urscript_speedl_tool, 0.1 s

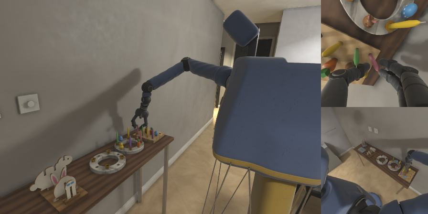R -173 564 1415, -27 94 21, -96 -29 7, 23, tips 0 -23 176, 15 22 178, -15 22 178. Base. Camera 659, 1 26 96, 100 -3 0

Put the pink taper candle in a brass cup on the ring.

speedl(in_tool([0.002, -0.004, 0.008, 0.00, 0.00, 0.00]), a=5)
rq_move(222)
set_thumb([0.000, 0.013, -0.001])
set_index([0.000, 0.000, 0.000])
set_middle([0.000, 0.000, 0.000])
set_base([0.000, 0.000, 0.00])
